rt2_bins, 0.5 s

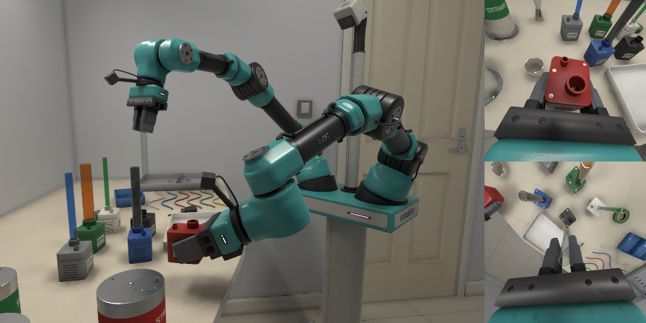R 838 -150 1113, 25 7 -97, 26 -97 0, 15. L 899 139 902, 56 -72 -41, -79 -61 0, 50. Camera 1191 590 1135, -68 -72 -14, -72 69 0

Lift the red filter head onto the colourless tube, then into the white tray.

0 95 157 139 128 128 128 255 77 52 137 129 127 92 159
